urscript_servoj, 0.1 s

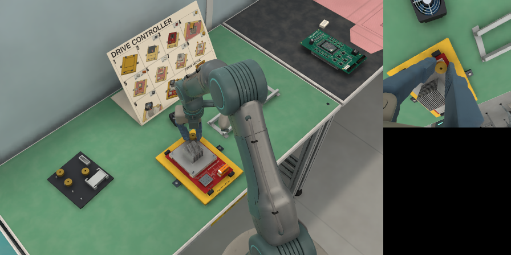R joints 16 39 103 -8 40 -149, 549 -167 52, -6 -7 -100, -64 -76 10, 25. Torso joints 175. Base. Camera -120 407 1273, 46 -38 -80, -63 -78 1
servoj([0.2717, 0.6846, 1.7890, -0.1353, 0.7061, -2.6084])
rq_move(185)
set_torso([0.175])
set_base([0.000, 0.000, 0.0000])

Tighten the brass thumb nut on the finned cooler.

servoj([0.2663, 0.6880, 1.7850, -0.1385, 0.7114, -2.5367])
rq_move(255)
set_base([0.000, 0.000, -0.0001])
